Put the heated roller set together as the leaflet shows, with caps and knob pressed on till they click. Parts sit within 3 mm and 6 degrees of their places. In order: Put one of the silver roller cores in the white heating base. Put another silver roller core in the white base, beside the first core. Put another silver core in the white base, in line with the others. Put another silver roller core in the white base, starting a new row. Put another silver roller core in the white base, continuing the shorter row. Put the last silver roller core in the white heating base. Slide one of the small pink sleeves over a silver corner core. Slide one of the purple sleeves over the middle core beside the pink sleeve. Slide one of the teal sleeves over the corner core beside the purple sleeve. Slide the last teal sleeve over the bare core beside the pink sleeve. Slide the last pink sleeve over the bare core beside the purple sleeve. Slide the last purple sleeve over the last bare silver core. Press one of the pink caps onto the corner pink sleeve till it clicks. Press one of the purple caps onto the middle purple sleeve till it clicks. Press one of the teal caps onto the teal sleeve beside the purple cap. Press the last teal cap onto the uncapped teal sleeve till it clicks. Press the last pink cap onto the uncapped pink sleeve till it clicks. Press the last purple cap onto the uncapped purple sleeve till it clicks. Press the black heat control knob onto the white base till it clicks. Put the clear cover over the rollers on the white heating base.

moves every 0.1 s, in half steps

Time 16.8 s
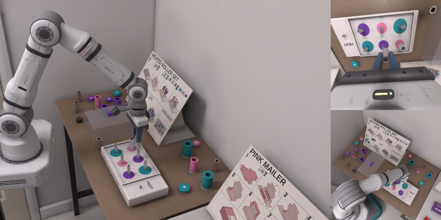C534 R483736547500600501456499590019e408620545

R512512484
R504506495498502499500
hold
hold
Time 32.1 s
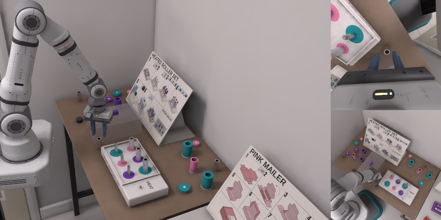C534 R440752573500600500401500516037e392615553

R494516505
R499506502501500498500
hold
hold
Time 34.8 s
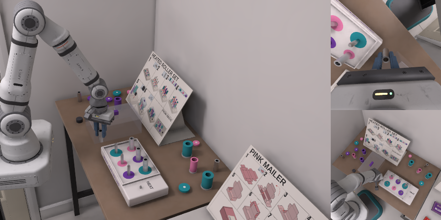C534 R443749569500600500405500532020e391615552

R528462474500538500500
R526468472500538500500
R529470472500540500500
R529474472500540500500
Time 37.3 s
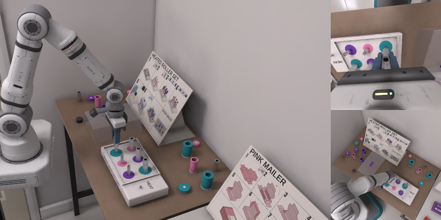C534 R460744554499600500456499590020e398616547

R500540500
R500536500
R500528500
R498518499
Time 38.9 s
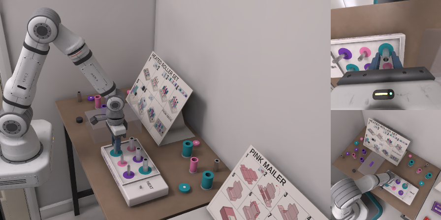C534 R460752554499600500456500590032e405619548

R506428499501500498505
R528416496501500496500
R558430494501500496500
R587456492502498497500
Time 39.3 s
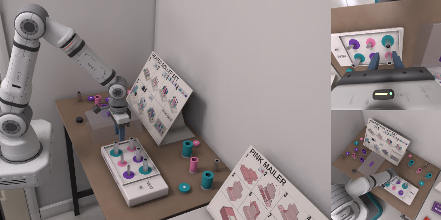C534 R466736553502600501456500590037e396616546

R604478489504498495500
R610492489503498492500
R611504490505498491500
R611512490505498491500
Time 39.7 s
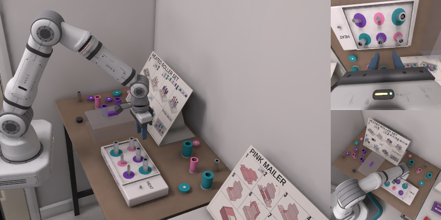C534 R490734552506600504455499589037e411621545

R613516488503500490500
R613520488503500490500
R611522490505498491500
R610526489505498491500
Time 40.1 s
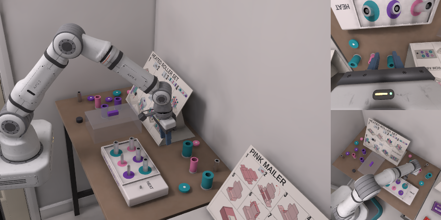C534 R514738549512599507454499589037e428632544

R610526489505498491500
R609526490503498490500
R610526492503498490500
R611528490505500491500
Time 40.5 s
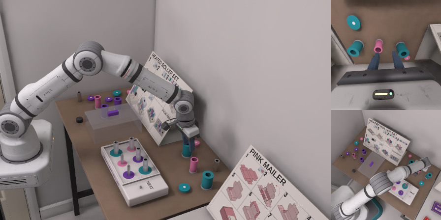C534 R538743547518598510452500588037e443647542

R610528489503500492500
R605530488502498491500
R597532492503498490500
R569526495
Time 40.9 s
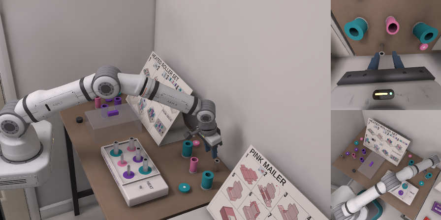C534 R561750545522597512451500587037e458669540

R537518498
R514508501
R504504501
R501502498501500498500
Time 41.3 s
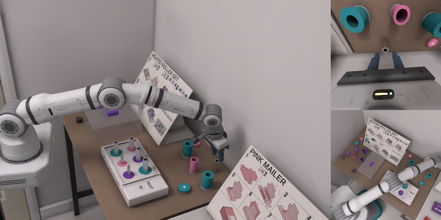C534 R566753545524596513452500587037e461677540

R500500500
hold
hold
hold
R500512500
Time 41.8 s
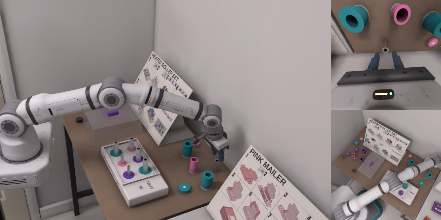C534 R566753545524596513452500587037e461677540

R500526500
R500540500
R500544500
R500536500
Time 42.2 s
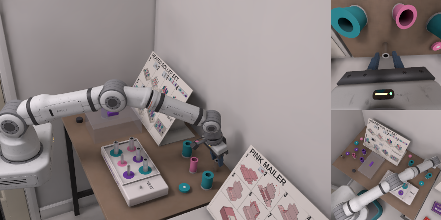C534 R566760545524596513452500587037e462680540

R500522500
hold
R498502499
hold
R500500500500500500463
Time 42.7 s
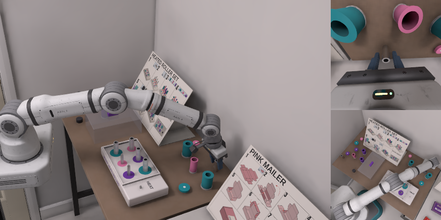C534 R566763545524596513452500587037e463682540

hold
hold
hold
hold
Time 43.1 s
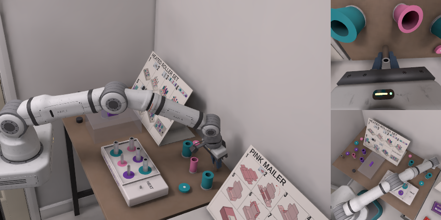C534 R566763545524596513452500587019e463682540

hold
hold
hold
R491462498
R478428498
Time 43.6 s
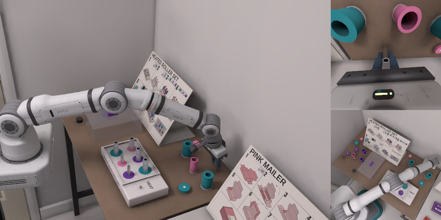C534 R566761545524596513452500587019e462679540

R451414498
R425426495500502500500
R408440495
R398452495
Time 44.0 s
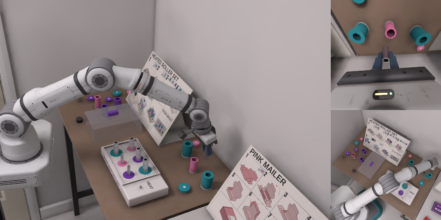C534 R551745544525596513452500588019e450655540

R394464494500502503500
R392472492
R389478493
R389482493500502500500
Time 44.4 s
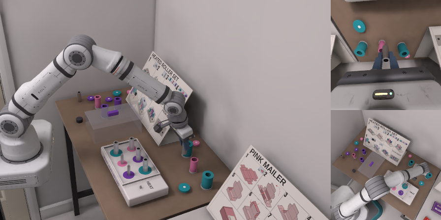C534 R528738542525596513453500588019e432636539

R389486493
R388488494500502503500
R388490494
R389490493
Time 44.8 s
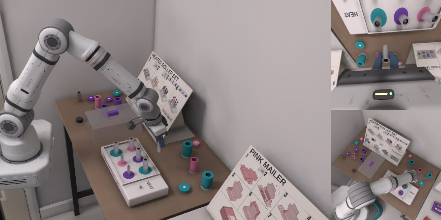C534 R503735541525596513455500589019e414623539

R389492493499502502500
R389494493
R391498494
R401504494502502501500
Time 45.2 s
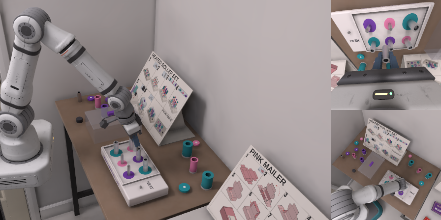C534 R479734539525596512455500589019e395616540

R432510496
R464514497
R486512499499500502500
R498506499
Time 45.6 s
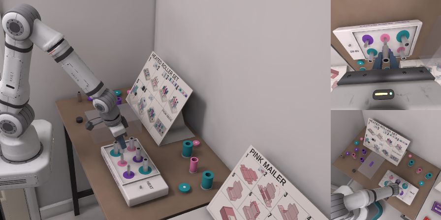C534 R469737538525596512456500590019e389614540

hold
hold
R500500500
hold
hold
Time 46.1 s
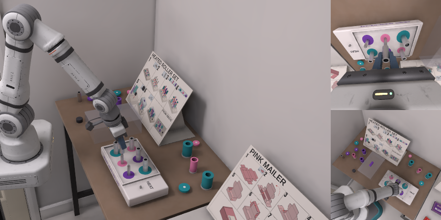C534 R469737538525596512456500590019e390614540

R500506500
R499514502
R499516502
R500516500
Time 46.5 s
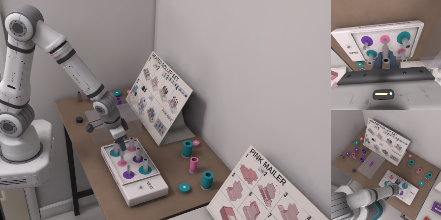C534 R469740538525596512456500590019e392615540

R500520500
R500528500
R500536500
R500540500
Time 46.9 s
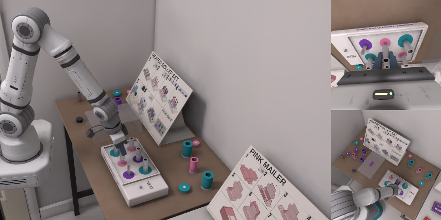C534 R469747538524596512456500590019e397616539

R498536499
R498528499
R500516500
R500508500
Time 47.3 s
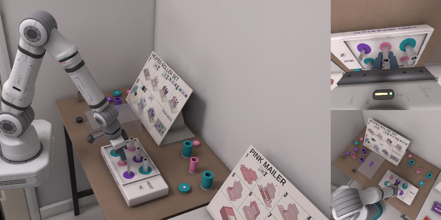C534 R469752538524596512456500590019e403618538

hold
R500502500
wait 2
R500502500500500500513
hold
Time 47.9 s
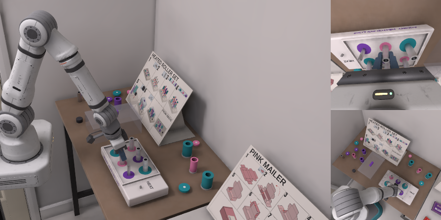C534 R469752538525596512456500590019e403618538

hold
hold
hold
hold
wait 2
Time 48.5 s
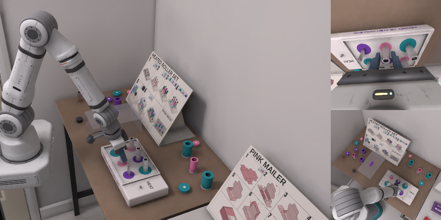C534 R469752538525596512456500590032e403618538

R500460500
R496424505500498500505
R484414523500494500500
R475426549500488500500
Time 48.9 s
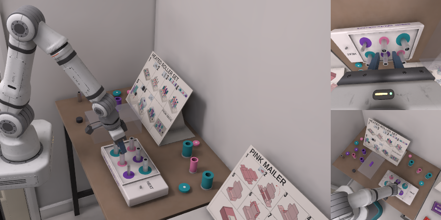C534 R467739540525596512454500589037e391614541

R464452576500480500500
R452478595502474501500
R449500602502472501500
R448512604502472501500
